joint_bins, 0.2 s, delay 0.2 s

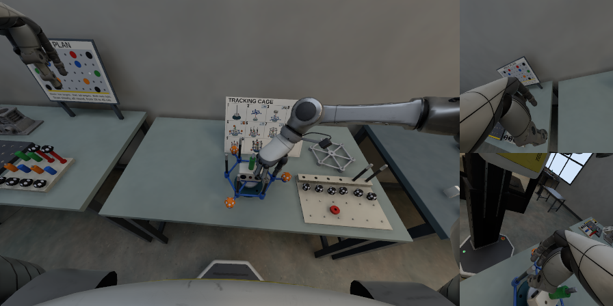R joints 76 63 -89 109 -58 57 110, 433 -127 1010, -5 -8 -100, -45 89 -4, 26, tips 15 29 134, 26 72 135, 7 72 135, -11 43 72. L joints 88 104 -60 135 84 -91 81, 503 418 1312, 0 0 -100, -87 -49 0, 35, tips 13 -16 134, 16 -87 136, 7 -47 80, -11 -43 71. Torso joints 792. Base. Camera 132 3 1486, 64 2 -77, 3 -100 0

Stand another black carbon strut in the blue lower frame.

128 144 135 125 139 142 113 65 128 128 128 128 128 128 128 128 128 128 128 128 128 128 128 128 128 128 128 86 128 128 128 128 128 128 128 128 128 128 128 128 128 128 128 128
